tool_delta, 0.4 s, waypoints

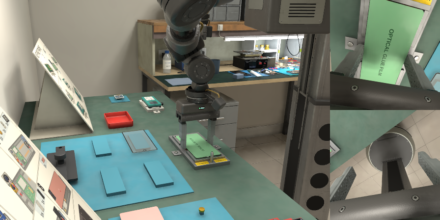R 114 181 1094, 0 100 0, 6 0 100, 110. L 91 365 807, 1 100 -1, -95 0 -32, 71. Camera 390, 0 32 95, 100 0 0

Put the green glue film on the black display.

R500499500 L500500500501501500515
